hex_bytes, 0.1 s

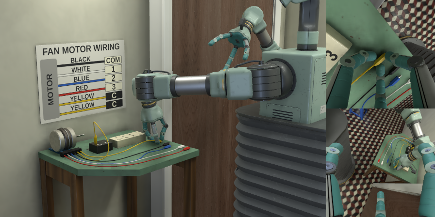R 249 180 1726, -51 63 -59, -73 5 68, 142, tips 0 -82 147, 71 41 147, -71 41 147. L -25 517 1733, 20 97 13, 83 -24 51, 20, tips 0 18 146, 15 -9 146, -16 -9 146. Base. Camera 534, 0 22 98, 100 0 0

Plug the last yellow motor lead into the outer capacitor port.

8008008008008008000008008008008008008008008008008018118077CB800800E4C8008008007E58157FF81B80F7FF800800800
